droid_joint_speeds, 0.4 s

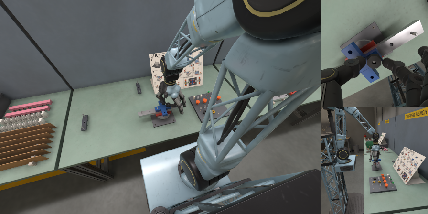R joints -8 2 -8 139 0 40 128, 446 -2 148, 0 0 -100, -62 -78 0, 33, tips 0 -30 175, 30 95 176, 0 26 178, -30 96 176. Torso joints 464. Base. Head -17 54. Camera 10 182 755, 56 -17 -81, -29 -96 0

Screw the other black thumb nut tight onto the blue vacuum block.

[0.03, -0.10, -0.03, -0.04, -0.02, 0.14, -0.06, 0.75, 0.000, 0.000, 0.000, 0.000, 0.062, -0.038, 0.000, 0.004, 0.000, 0.000, 0.062, -0.038, 0.000, 0.000, 0.000, 0.000, 0.00, 0.00]
